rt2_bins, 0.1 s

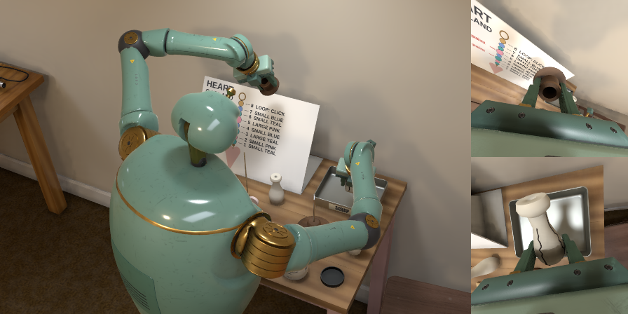R 632 -23 816, 25 28 -93, 48 -87 -13, 49. L 551 266 1098, 54 3 -84, 58 -74 34, 35. Base. Camera -534 -963 2290, 45 59 -67, 75 -65 -7

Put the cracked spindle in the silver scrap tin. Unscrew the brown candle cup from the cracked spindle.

0 129 128 123 127 131 128 163 128 128 128 128 128 128 254 128 128 128
